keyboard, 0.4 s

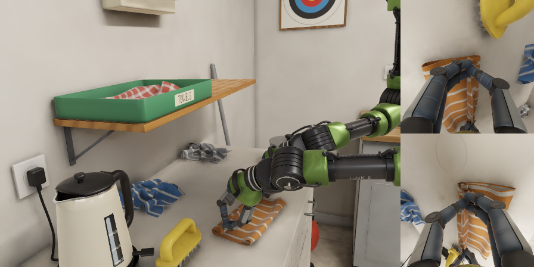R 168 443 918, -36 91 19, 82 41 -41, 0, tips 0 -8 144, 12 3 146, -12 3 146. L 49 443 741, -36 91 19, -68 -39 62, 0, tips 0 7 144, 12 1 144, -12 -1 145. Base. Camera 482, -1 26 96, 100 5 0

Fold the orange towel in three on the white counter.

R> d1 f2 s1 k1 l3 L> d8 f1 s5 k1 l3
